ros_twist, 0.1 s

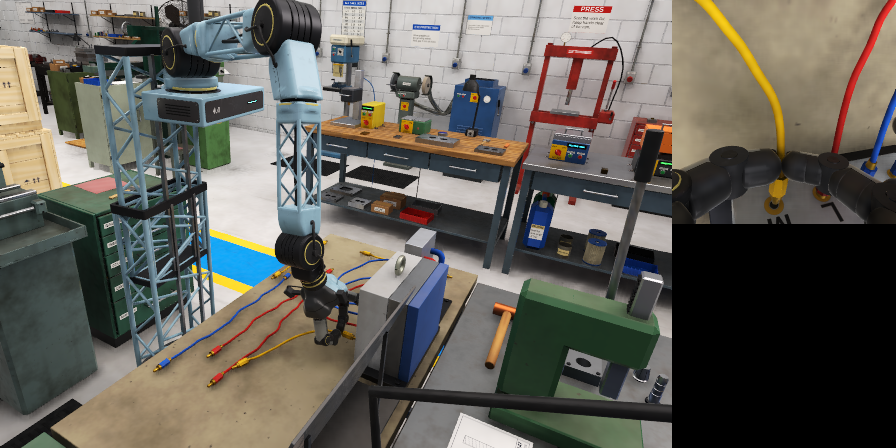R 656 -283 53, 28 30 -91, 8 94 33, 0, tips 0 -14 159, 30 94 176, 0 8 161, -30 99 175. Base. Camera 925 -1160 746, -29 87 -40, 94 34 5

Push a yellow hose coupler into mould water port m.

twist: {linear: {x: 0.015, y: 0.000, z: -0.011}, angular: {x: 0.00, y: 0.00, z: 0.00}}
gripper: {position: 0.000}
thumb: {thumb_x: 0.000, thumb_y: 0.000, thumb_z: 0.000}
index: {index_x: 0.000, index_y: 0.000, index_z: 0.000}
middle: {middle_x: 0.000, middle_y: 0.000, middle_z: 0.000}
ring: {ring_x: 0.000, ring_y: 0.000, ring_z: 0.000}
cmd_vel: {linear: {x: 0.000, y: 0.000}, angular: {z: 0.00}}
